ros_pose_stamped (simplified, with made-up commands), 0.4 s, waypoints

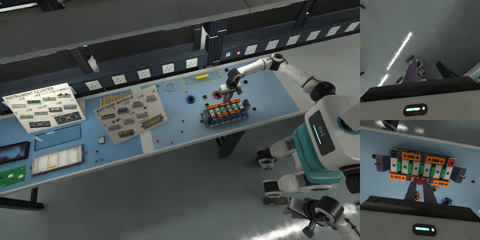R 501 -372 902, -1 1 -100, 96 28 -1, 21. L 334 341 1064, 0 0 -100, 88 -48 0, 22. Base. Camera 791 388 2004, 3 -48 -87, -100 0 -3
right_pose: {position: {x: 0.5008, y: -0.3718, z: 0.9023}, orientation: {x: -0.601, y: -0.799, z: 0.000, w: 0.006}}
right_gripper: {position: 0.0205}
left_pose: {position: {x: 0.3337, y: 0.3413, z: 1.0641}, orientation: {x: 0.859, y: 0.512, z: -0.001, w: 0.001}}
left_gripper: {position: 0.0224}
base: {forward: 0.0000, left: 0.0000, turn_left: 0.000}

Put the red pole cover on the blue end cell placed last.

right_pose: {position: {x: 0.5647, y: -0.2963, z: 0.8950}, orientation: {x: -0.601, y: -0.799, z: -0.002, w: 0.003}}
right_gripper: {position: 0.0095}
left_pose: {position: {x: 0.3336, y: 0.3413, z: 1.0642}, orientation: {x: 0.859, y: 0.512, z: -0.001, w: 0.001}}
base: {forward: 0.0002, left: 0.0000, turn_left: 0.000}
